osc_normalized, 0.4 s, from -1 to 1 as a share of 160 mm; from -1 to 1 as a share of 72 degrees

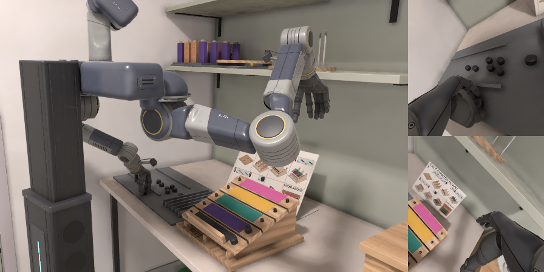R 430 -426 453, 0 0 -100, 100 0 0, 96, tips 15 -12 123, 21 106 124, 4 106 125, -13 107 122, -28 104 102. L 419 302 28, 0 0 -100, -90 -43 0, 32, tips 15 -24 124, 23 -70 125, 6 -71 125, -10 -40 66, -22 -39 59. Base. Camera -504 -848 604, 74 64 -21, 66 -75 2

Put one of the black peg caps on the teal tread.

[0.000, 0.000, 0.000, 0.000, 0.000, 0.000, -1.00, 0.000, 0.000, 0.000, 0.000, 0.000, 0.000, 0.000, 0.000, 0.000, 0.000, 0.000, 0.000, 0.000, 0.000, 0.000, 0.001, 0.005, 0.003, 0.000, 0.000, 0.000, 0.55, 0.000, -0.031, 0.000, 0.000, 0.032, 0.000, 0.000, 0.029, 0.000, 0.000, 0.000, 0.000, 0.000, 0.000, 0.000, 0.000, 0.000, 0.000]
